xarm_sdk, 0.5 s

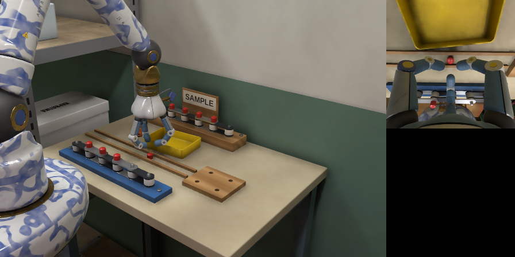R 459 18 40, 0 1 -100, -50 -87 -1, 26, tips 0 -21 132, 18 10 133, -18 11 132. Base. Camera -257 -718 536, 71 58 -40, 63 -77 0
arm.set_servo_cartesian([459.4, 17.8, 40.2, -179.5, 0.1, -29.8])
arm.set_gripper_position(153)
arm.move_thumb(0.0, -21.0, 132.1)
arm.move_index(17.9, 10.3, 132.7)
arm.move_middle(-17.8, 10.5, 132.5)
base.move(0.0, 0.0, 0.0)

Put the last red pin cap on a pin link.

arm.set_servo_cartesian([458.5, 17.8, 6.7, -179.4, 0.0, -29.8])
arm.set_gripper_position(155)
arm.move_thumb(0.0, -20.7, 131.9)
arm.move_index(18.2, 10.5, 132.8)
arm.move_middle(-18.1, 10.6, 132.6)
base.move(0.1, 0.0, 0.0)
